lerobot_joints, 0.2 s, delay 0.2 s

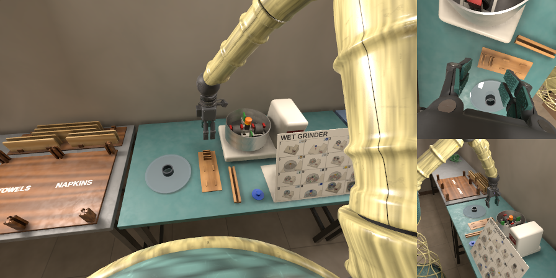R joints 132 6 21 103 -33 -36 128, 734 -78 1035, 0 1 -100, -100 0 0, 68. Torso joints 767. Base. Camera 130 -10 1616, 69 -8 -72, -12 -99 0
{"j1.pos": 131.6, "j2.pos": 5.5, "j3.pos": 21.3, "j4.pos": 102.9, "j5.pos": -33.2, "j6.pos": -36.4, "j7.pos": 128.2, "grip.pos": 60, "t1.pos": 767.2, "forward.pos": 0.0, "left.pos": 0.0, "turn_left.pos": 0.0}

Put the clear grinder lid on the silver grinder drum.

{"j1.pos": 129.6, "j2.pos": -4.0, "j3.pos": 24.4, "j4.pos": 104.3, "j5.pos": -31.2, "j6.pos": -31.0, "j7.pos": 136.1, "grip.pos": 60, "t1.pos": 766.3, "forward.pos": -0.1, "left.pos": 0.0, "turn_left.pos": 0.0}
